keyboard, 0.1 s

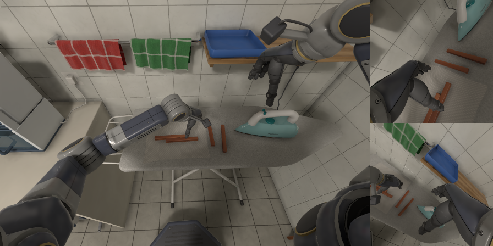R 210 250 337, 0 100 0, -7 0 100, 96, tips 15 -12 123, 21 106 124, 4 106 125, -13 107 122, -28 104 102. L 38 525 414, 0 100 0, -51 0 -86, 96, tips 15 12 123, 21 -106 124, 4 -107 125, -13 -107 122, -27 -101 104. Base. Camera 1494, 0 77 64, 100 0 0

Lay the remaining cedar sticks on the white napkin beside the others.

L> d9 r1 w1 e4
